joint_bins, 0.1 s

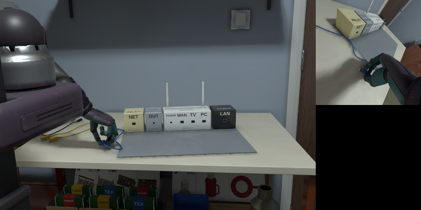R joints -58 69 -39 124 11 -8 86, 426 25 27, 6 4 -100, 61 -79 0, 10, tips 14 35 124, 24 60 126, 6 60 125, -10 40 58, -21 40 53. Torso joints 775. Base. Camera -450 -489 386, 92 32 -23, 33 -94 -3

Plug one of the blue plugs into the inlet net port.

127 125 127 129 128 130 127 0 128 128 128 128 128 128 128 128 128 128 128 128 128 128 128 128 128 128 128
